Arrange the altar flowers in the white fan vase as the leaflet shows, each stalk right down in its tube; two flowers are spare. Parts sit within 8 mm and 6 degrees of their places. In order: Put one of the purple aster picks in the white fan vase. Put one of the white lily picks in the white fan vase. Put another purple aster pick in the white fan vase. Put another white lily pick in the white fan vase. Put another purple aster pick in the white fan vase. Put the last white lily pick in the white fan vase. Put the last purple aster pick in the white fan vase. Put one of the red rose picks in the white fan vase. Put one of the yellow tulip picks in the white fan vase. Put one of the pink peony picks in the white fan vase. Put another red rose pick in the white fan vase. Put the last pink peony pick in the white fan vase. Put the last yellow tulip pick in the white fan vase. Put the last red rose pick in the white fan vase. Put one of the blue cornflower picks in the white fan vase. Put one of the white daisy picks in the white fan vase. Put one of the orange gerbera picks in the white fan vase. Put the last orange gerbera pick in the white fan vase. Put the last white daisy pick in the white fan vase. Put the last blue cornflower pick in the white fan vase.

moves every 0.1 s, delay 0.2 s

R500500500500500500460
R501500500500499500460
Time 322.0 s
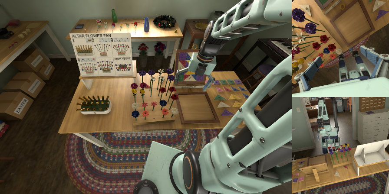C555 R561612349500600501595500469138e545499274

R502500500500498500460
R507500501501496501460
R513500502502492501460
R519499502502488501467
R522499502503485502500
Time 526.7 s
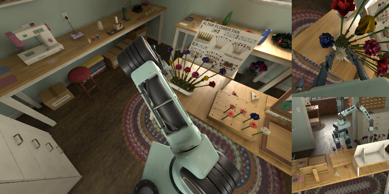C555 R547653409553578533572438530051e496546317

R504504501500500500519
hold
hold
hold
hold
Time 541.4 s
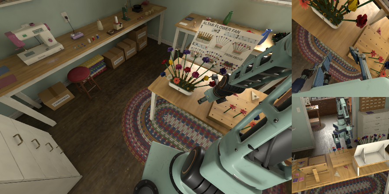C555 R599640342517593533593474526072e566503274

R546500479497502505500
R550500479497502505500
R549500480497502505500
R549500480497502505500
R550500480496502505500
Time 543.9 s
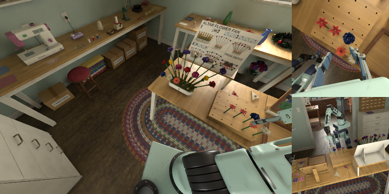C555 R669651311492598517598504519072e612532264

R500515500
R499510500
R500505500
hold
hold
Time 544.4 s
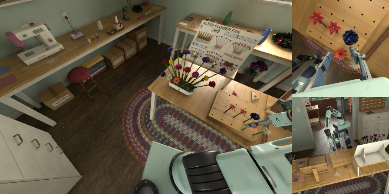C555 R669659312492598517598504519072e615536264

R500500500500500500472
hold
hold
hold
hold
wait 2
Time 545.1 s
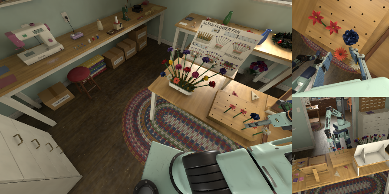C555 R669660311493598517598504519058e615536265

hold
hold
R500500500500500500493
R500500500500500500504
hold
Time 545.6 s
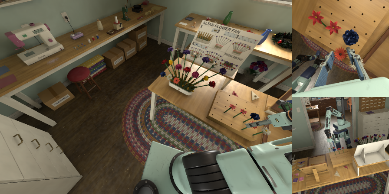C555 R669660311493598517598504519050e615536264

hold
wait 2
R500498500
R500495500
R500487500
R501479500
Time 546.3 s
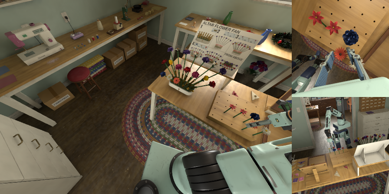C555 R669659311493598517598504519050e615535264

R502468500
R501460501
R497457503501499500500
R491460506501498499500
R480471513503498498500
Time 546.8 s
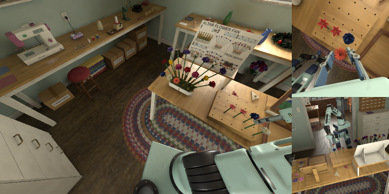C555 R669640312493598517598503520050e608526263

R469483521504498498500
R461492525505498497500
R456496527506498496500
R454498528507498496500
R455498528507498497500
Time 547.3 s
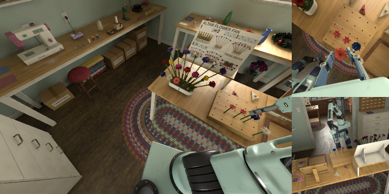C555 R651631323498597525597496523050e594514262

R455498528506498497500
R455498528506498496500
R455499528507498496500
R455500528507497496500
R456500528506497496500
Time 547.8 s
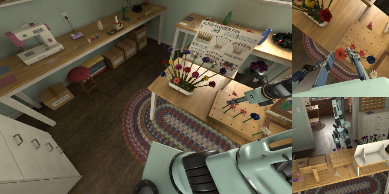C555 R626630339505593537596485525050e581506263

R455500528506498497500
R455500528507498497500
R456500528507498496500
R455500529506498496500
R455501529506498496500
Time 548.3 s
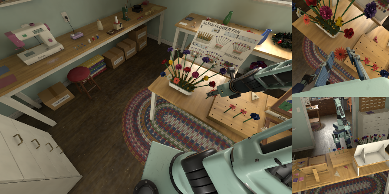C555 R601630354510587549593474527050e572503267

R456501529507497496500
R456502528507497496500
R458503528506498496500
R462505527505498496500
R473509524504499497500e496509526
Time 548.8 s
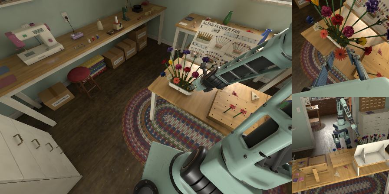C555 R576631370515579559589464527050e561503280

R485513520503499498500e506512524
R494512514e508511518
R499509508e507508512
R501505503e505504506
R501502501e502502502
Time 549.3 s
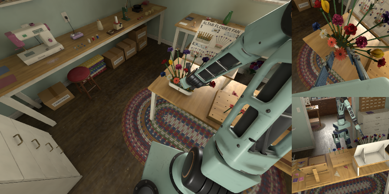C555 R568637379516576563587459526050e561508290

R500501500e501501501
Re500500501
hold
hold
R501501501
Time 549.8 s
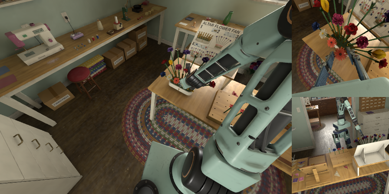C555 R568638380516576563587459526050e562509292

R502502502
R503505503
R503507504
R504509505
R504510506
R504512508
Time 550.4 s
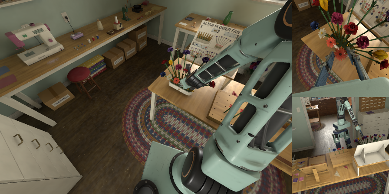C555 R569641382516576563587460527050e564512295

R504514508
R504515509
R505515510
R504513509
R503511506
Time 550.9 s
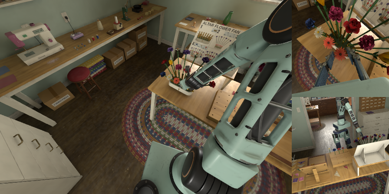C555 R572648386516576563588459526050e569518303

R501507504
R501506503
hold
hold
R502505503499500501518
